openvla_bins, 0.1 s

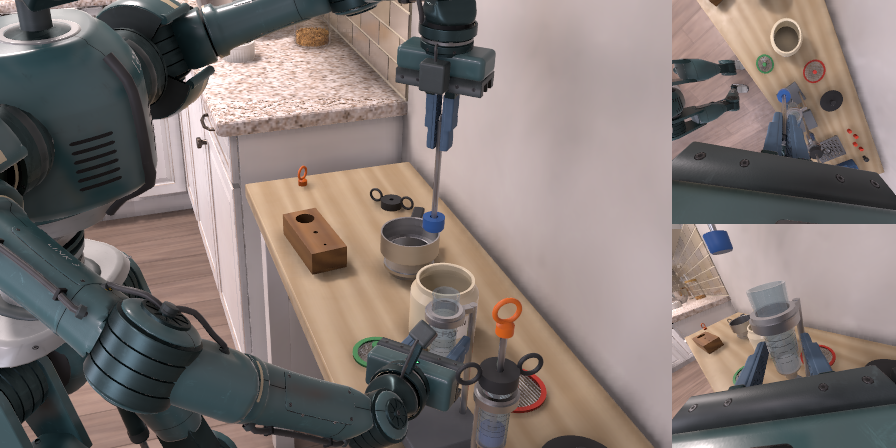R 142 154 1087, 48 -32 82, 88 24 -42, 46. L 133 -109 1043, 0 86 51, 88 24 -40, 7. Base. Camera 847, 0 -86 -51

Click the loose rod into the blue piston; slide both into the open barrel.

128 128 128 128 128 128 107 130 132 110 128 128 128 0 128 128 128
